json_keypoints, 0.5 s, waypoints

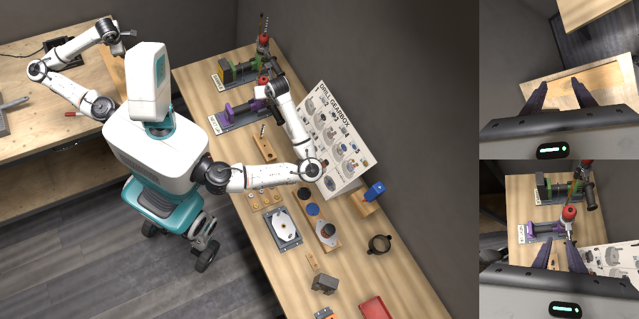R 483 -177 266, 35 31 -88, 66 -75 0, 35. L 372 461 249, 36 24 -90, -63 -65 -43, 62. Base. Camera -346 -517 1506, 39 20 -90, 53 -85 4
{"right": {"points": [440.7, -214.4, 372.3, 464.6, -156.6, 266.3, 501.0, -197.7, 266.3]}, "left": {"points": [327.9, 431.4, 357.0, 345.7, 434.3, 231.5, 397.6, 487.3, 267.0]}, "base": [0.0, 0.0, 0.000]}

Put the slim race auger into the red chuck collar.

{"right": {"points": [365.6, -269.0, 296.9, 387.0, -213.1, 189.3, 423.5, -254.2, 189.3]}, "left": {"points": [327.7, 431.1, 357.2, 345.5, 434.2, 231.6, 397.4, 487.2, 267.2]}}
